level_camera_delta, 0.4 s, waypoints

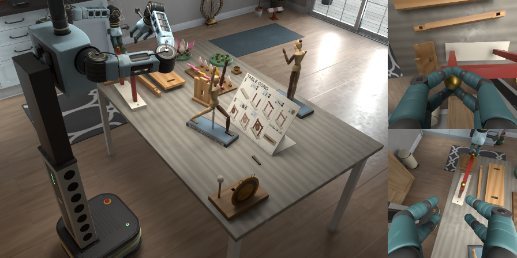R -273 737 1692, -47 78 41, 66 0 76, 44, tips 19 -30 130, 19 30 131, -19 30 131, -19 -30 131. L -470 960 2049, -1 100 0, 46 0 -89, 0, tips 19 6 130, 19 -6 130, -19 -5 129, -19 7 129. Base. Camera 1266, 1 62 79, 100 -1 0

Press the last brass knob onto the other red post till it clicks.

R500501501500500500501m500501500r500499500 L500505501500500500500t499490495i500516491m500513493r500486493 B500500500
